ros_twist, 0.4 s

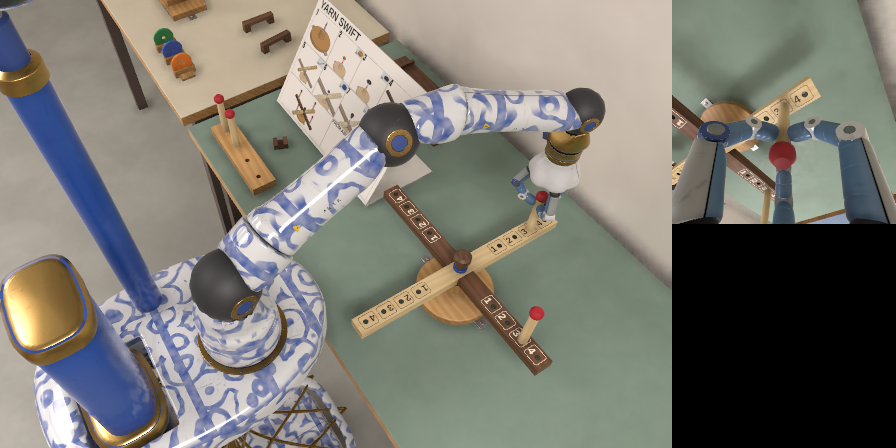R 668 -85 163, -2 0 -100, 42 -91 -1, 11, tips 0 -15 132, 12 6 132, -12 6 131. Base. Camera -27 -501 1103, 29 51 -81, 85 -52 -2

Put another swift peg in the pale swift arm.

twist: {linear: {x: 0.000, y: -0.001, z: -0.003}, angular: {x: 0.00, y: 0.00, z: 0.00}}
gripper: {position: 0.015}
thumb: {thumb_x: 0.000, thumb_y: -0.015, thumb_z: 0.007}
index: {index_x: 0.018, index_y: 0.009, index_z: 0.010}
middle: {middle_x: -0.018, middle_y: 0.011, middle_z: 0.010}
cmd_vel: {linear: {x: 0.000, y: 0.000}, angular: {z: 0.000}}
